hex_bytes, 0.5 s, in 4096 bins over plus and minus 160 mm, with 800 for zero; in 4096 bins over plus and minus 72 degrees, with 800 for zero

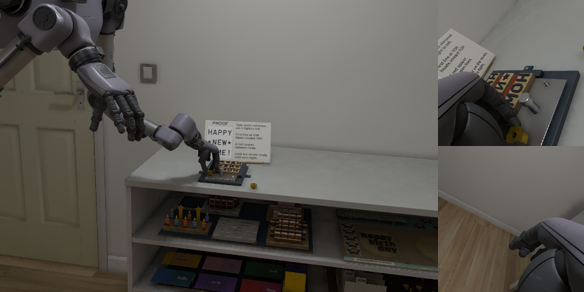R -204 213 894, 0 100 0, 90 0 -43, 96, tips 15 -12 123, 26 105 124, 5 106 125, -16 106 122, -40 102 103. L -17 521 1573, 6 100 7, -73 9 -68, 14, tips 17 -31 123, 22 -63 125, 5 -58 124, -12 -43 56, -28 -40 51. Base. Camera 558, 1 26 97, 100 -4 0

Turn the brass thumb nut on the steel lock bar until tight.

8008008008008008000008008008008008008008008008008008008008008008007F5802800805812894FF2800800800800800800800800800800800800800800800800800800
